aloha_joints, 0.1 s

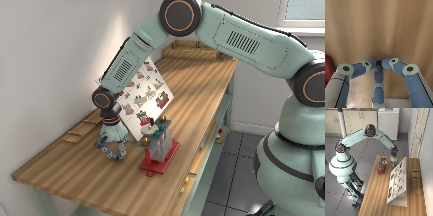R joints -12 52 82 -2 40 43, 565 118 838, 0 0 -100, 87 -50 1, 13, tips 0 -15 147, 13 7 147, -13 8 147. Torso joints 311. Base. Camera 96 679 1421, 38 -79 -49, -91 -40 -7
[-0.202, 0.915, 1.439, -0.034, 0.698, 0.749, 0.09, 0.000, -0.015, 0.147, 0.013, 0.007, 0.147, -0.013, 0.008, 0.147, 0.311, 0.000, 0.000, 0.000]

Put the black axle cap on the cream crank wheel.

[-0.202, 0.913, 1.440, -0.034, 0.699, 0.749, 0.00, 0.000, -0.004, 0.141, -0.001, -0.001, 0.138, 0.002, -0.001, 0.138, 0.311, 0.000, 0.000, 0.000]
